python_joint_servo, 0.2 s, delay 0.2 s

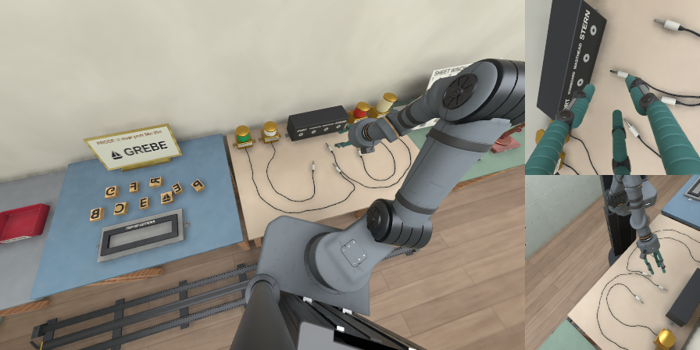R joints 45 -48 23 133 -41 -12 -126, 588 -49 159, 50 15 -85, 1 -99 -17, 56. Torso joints 801. Base. Camera 0 183 796, 45 11 -89, 24 -97 0
arm.servo_j([0.777, -0.838, 0.402, 2.330, -0.722, -0.205, -2.195])
arm.gripper.move(0.056)
torso.move(0.801)
base.move(0.000, 0.000, 0.000)

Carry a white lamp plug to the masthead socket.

arm.servo_j([0.810, -0.716, 0.739, 2.156, -0.916, -0.451, -2.101])
arm.gripper.move(0.046)
